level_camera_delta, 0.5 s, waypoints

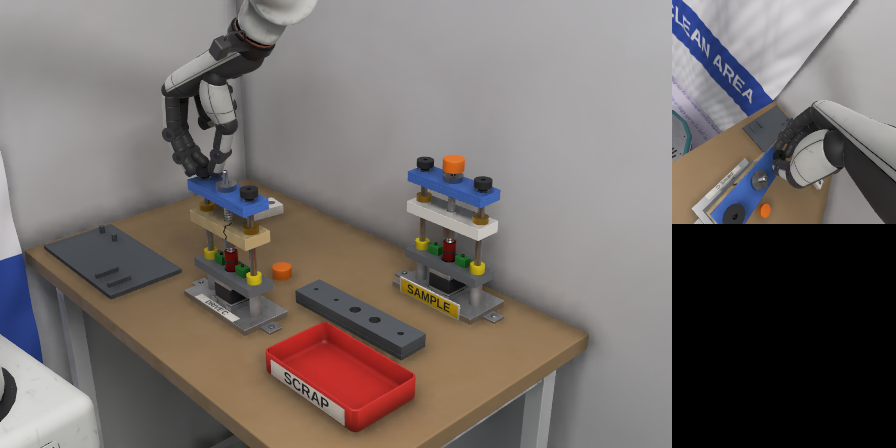R -195 432 1141, 1 100 1, -86 0 52, 14, tips 22 50 176, 34 85 178, 8 84 177, -14 61 80, -31 59 72. Base. Camera 651, 0 42 91, 100 1 0

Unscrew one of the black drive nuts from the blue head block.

R500501501498445501487t503522493i498488496m501492496r500500500l501500501 B500500500
